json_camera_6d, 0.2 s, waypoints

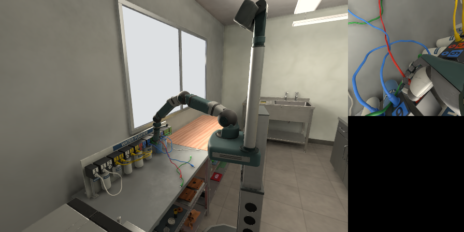R -140 232 1518, 14 56 81, -34 80 -50, 0, tips 18 38 105, 19 53 107, 7 44 63. Base. Camera 768, -4 -97 -25
{"arm": {"position": [-0.140, 0.232, 1.518], "rotation": [0.931, 0.207, -0.300, -0.337, 0.800, -0.496], "gripper": 0.000, "thumb": [0.018, 0.038, 0.105], "index": [0.019, 0.053, 0.107], "middle": [0.007, 0.044, 0.063]}, "base": [0.000, 0.000, 0.000]}

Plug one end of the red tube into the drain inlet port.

{"arm": {"position": [-0.141, 0.232, 1.518], "rotation": [0.922, 0.218, -0.321, -0.358, 0.797, -0.487], "gripper": 0.000, "thumb": [0.021, 0.057, 0.092], "index": [0.024, 0.035, 0.094], "middle": [0.007, 0.045, 0.063]}, "base": [0.000, 0.000, 0.000]}
